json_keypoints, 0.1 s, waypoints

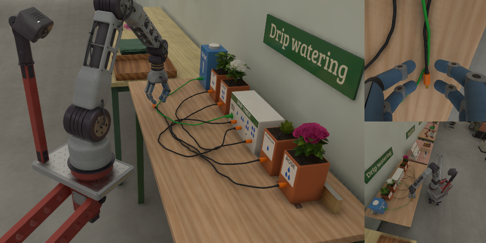R 789 31 59, -2 -3 -100, -85 52 0, 28, tips 18 -22 147, 18 22 146, -18 22 147, -18 -22 146. Base. Camera -491 -859 777, 76 45 -47, 52 -85 4
{"arm": {"points": [791.8, 34.6, 178.8, 809.8, 18.7, 58.8, 768.8, 43.5, 58.9], "thumb": [18.3, -21.7, 146.6], "index": [18.4, 22.2, 146.2], "middle": [-18.4, 21.7, 146.5], "ring": [-18.4, -22.2, 146.4]}, "base": [0.0, 0.0, 0.000]}

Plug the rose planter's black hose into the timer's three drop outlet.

{"arm": {"points": [792.2, 41.2, 172.8, 810.5, 25.6, 52.8, 769.2, 50.5, 52.9], "index": [18.4, 22.1, 146.3], "middle": [-18.4, 21.6, 146.5], "ring": [-18.4, -22.3, 146.3]}, "base": [0.0, 0.0, -0.001]}
